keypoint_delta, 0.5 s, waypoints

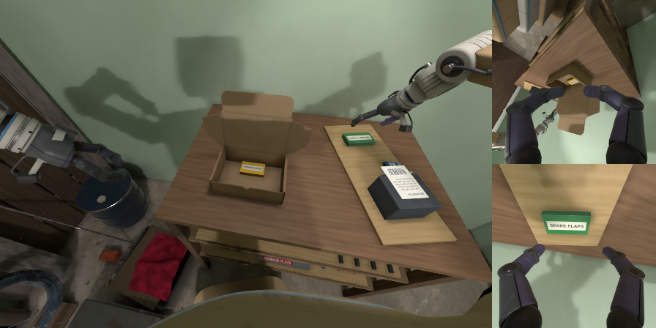R 438 421 531, -4 90 44, -100 -1 -6, 93, tips 0 -55 146, 0 55 147. L -270 330 257, 55 81 19, -58 21 78, 26, tips 0 22 130, 0 -21 130. Base. Head -9 50. Camera 542, 0 77 63, 100 0 0

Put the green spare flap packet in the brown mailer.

R515502519497496506506498505t500499500i500500500 L500500500500500499500500499t500501500i500500500 B500500500 E501500
